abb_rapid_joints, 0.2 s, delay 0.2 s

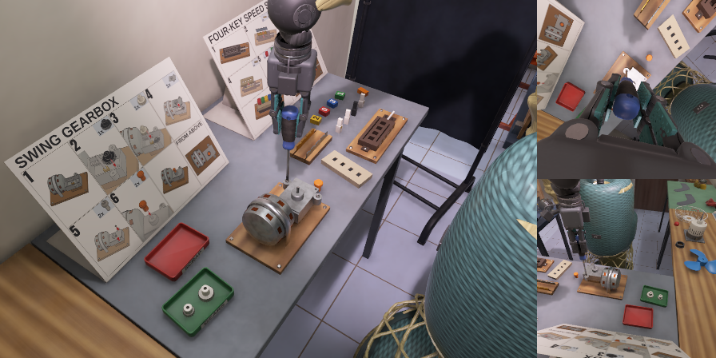R joints 160 10 49 108 -24 -67 122, 542 82 249, 0 -1 -100, -92 -39 0, 31. Torso joints 395. Camera 190 639 761, 41 -56 -72, -81 -59 0
MoveAbsJ [159.7,9.5,48.6,108.2,-23.7,-67.1,122.2], vmax, fine, tool0;
g_MoveTo 31.0;
Set_torso [394.8];

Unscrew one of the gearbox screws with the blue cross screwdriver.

MoveAbsJ [149.4,16.9,60.5,108.6,-36.1,-73.1,81.7], vmax, fine, tool0;
g_MoveTo 0.0;
